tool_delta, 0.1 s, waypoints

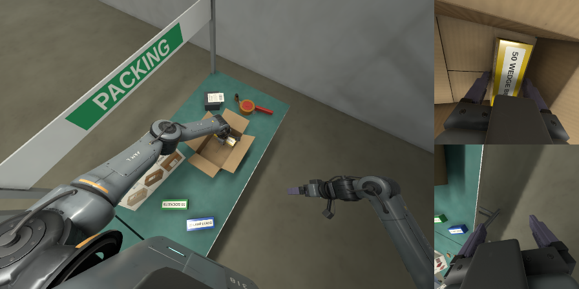R 390 725 38, -31 95 1, 95 31 -3, 94. L 57 887 388, 14 97 22, 53 -26 81, 73. Base. Head 22 69. Camera 1729, 0 93 36, 100 0 0

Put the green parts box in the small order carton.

R500500500500500500500 L500522420500500498500 B500500500 E499500
